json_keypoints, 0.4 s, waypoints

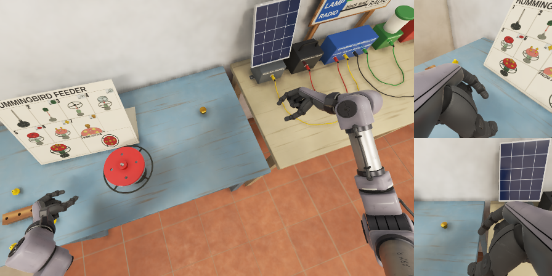R 522 -335 229, -8 62 -78, 99 0 -11, 32, tips 15 14 125, 23 78 126, 5 44 74, -11 40 66, -27 38 59. L 349 457 131, 51 -32 -80, -38 -91 13, 25, tips 16 -19 125, 23 -74 126, 5 -44 74, -11 -40 66, -27 -38 59. Base. Camera 216 -10 855, 36 -6 -93, -15 -99 0
{"right": {"points": [531.7, -408.8, 323.1, 495.7, -334.9, 231.9, 547.4, -334.8, 226.4], "thumb": [14.7, 13.9, 124.9], "index": [23.3, 78.2, 126.1], "middle": [5.0, 43.6, 74.3], "ring": [-11.3, 39.7, 65.9], "little": [-27.1, 37.6, 59.1]}, "left": {"points": [287.9, 496.2, 226.9, 339.9, 436.8, 133.8, 357.2, 478.1, 128.0], "thumb": [15.5, -18.9, 124.7], "index": [22.9, -74.1, 126.1], "middle": [5.0, -43.9, 74.1], "ring": [-11.3, -40.1, 65.6], "little": [-27.1, -38.1, 59.3]}, "base": [0.0, 0.0, 0.000]}

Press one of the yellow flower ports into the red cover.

{"right": {"points": [531.6, -405.0, 321.5, 494.8, -331.0, 230.5, 547.0, -330.8, 224.8], "thumb": [14.9, 13.4, 124.9], "index": [23.5, 78.1, 126.0], "middle": [5.0, 43.6, 73.8], "ring": [-11.6, 40.3, 65.4], "little": [-27.1, 37.8, 59.1]}, "left": {"points": [287.2, 499.8, 228.1, 338.9, 440.8, 134.6, 356.1, 481.5, 129.0], "thumb": [16.0, -19.0, 124.8], "index": [23.2, -74.3, 126.1], "middle": [5.0, -43.9, 74.2], "ring": [-11.4, -40.1, 65.7], "little": [-27.4, -38.0, 59.3]}, "base": [-12.6, 72.0, 0.156]}
